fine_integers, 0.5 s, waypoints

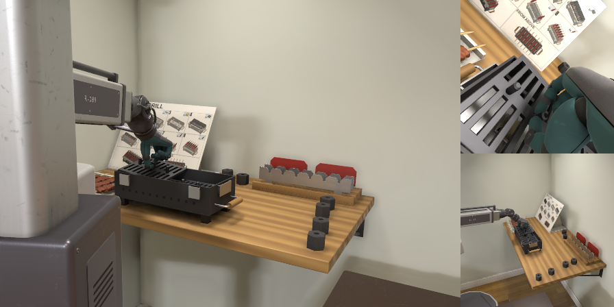R 677 -91 109, 6 -3 -100, 96 -29 6, 0, tips 18 38 105, 20 55 104, 7 33 71, -8 29 65, -16 31 56. Base. Camera -587 -400 427, 98 6 -20, 7 -100 3
67726,-9110,10888,24752,18414,480,0,1785,3783,10500,1964,5516,10386,674,3268,7068,-764,2858,6453,-1646,3144,5633,0,0,0

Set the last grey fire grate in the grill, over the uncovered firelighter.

67751,-8986,9786,24838,18472,415,0,2205,6278,8293,2465,3408,8483,674,3268,6968,-864,2858,6253,-1620,3116,5758,9,-5,-1
